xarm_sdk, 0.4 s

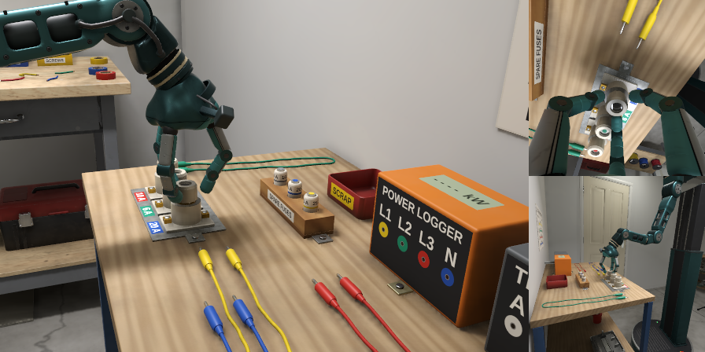R 518 115 64, 0 0 -100, -100 -6 0, 42, tips 0 -29 152, 26 15 152, -25 15 152. Base. Camera 505 -589 347, 17 92 -36, 98 -17 3
arm.set_servo_cartesian([517.9, 115.3, 64.0, -179.8, -0.1, -86.3])
arm.set_gripper_position(244)
arm.move_thumb(0.0, -29.4, 152.2)
arm.move_index(25.6, 14.8, 152.1)
arm.move_middle(-25.5, 14.7, 152.4)
base.move(0.0, 0.0, 0.0)

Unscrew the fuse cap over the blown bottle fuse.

arm.set_servo_cartesian([517.6, 115.6, 68.4, -180.2, 0.3, -107.7])
arm.set_gripper_position(248)
arm.move_thumb(0.0, -29.9, 152.7)
arm.move_index(25.3, 15.0, 151.7)
arm.move_middle(-25.8, 14.6, 152.5)
base.move(-0.1, 0.0, 0.0)
